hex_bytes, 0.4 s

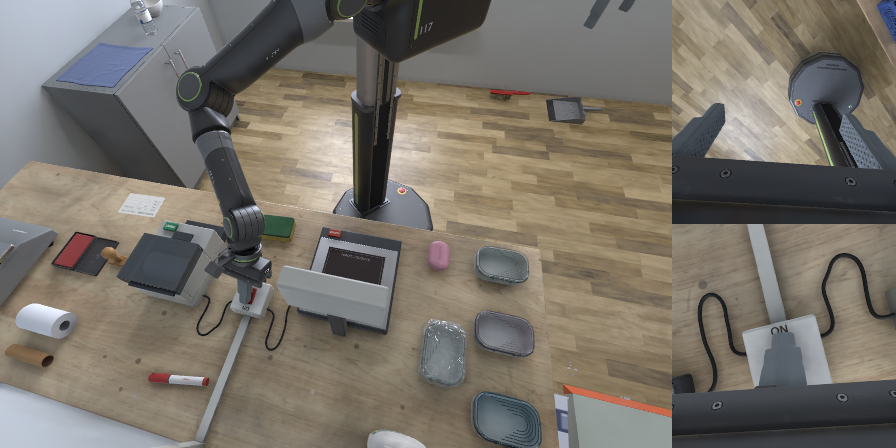R -257 708 238, -19 87 -46, -92 0 39, 0. L 591 382 768, 0 100 0, -86 0 -52, 110. Camera 771, -5 85 52, 100 6 0

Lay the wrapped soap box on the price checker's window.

75D6935098228177C8A2E7FB8057FE8057FB800000
